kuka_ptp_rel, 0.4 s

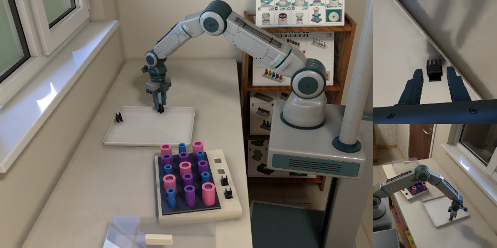R joints 3 54 -15 78 16 49 4, 661 -127 47, 0 0 -100, -44 -90 0, 34. Torso joints 505. Base. Camera 152 1232 841, 24 -81 -53, -97 -25 -5

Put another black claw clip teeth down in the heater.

PTP_REL {A1 -0.01, A2 -0.07, A3 -0.02, A4 -0.03, A5 -0.03, A6 0.10, A7 0.02}
GRIP(12.4)
